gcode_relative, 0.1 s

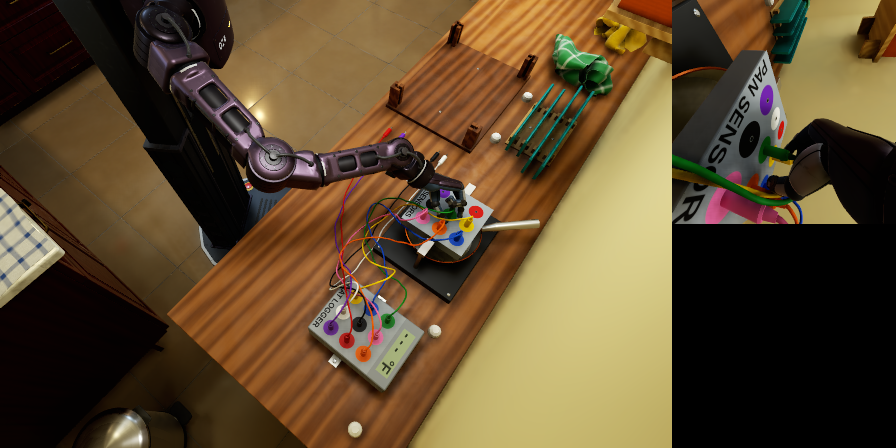R 676 -311 157, 38 -67 -64, 88 48 1, 12, tips 13 22 104, 13 57 105, 5 37 60, -8 33 55, -18 33 50. Base. Camera 476 -764 942, -7 46 -89, 99 12 -2

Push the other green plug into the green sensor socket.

G91 G1 X0.0 Y0.0 Z0.0 A0.0 B0.0 C0.0 S12.9
M100 (middle) 0.3 0.1 1.0
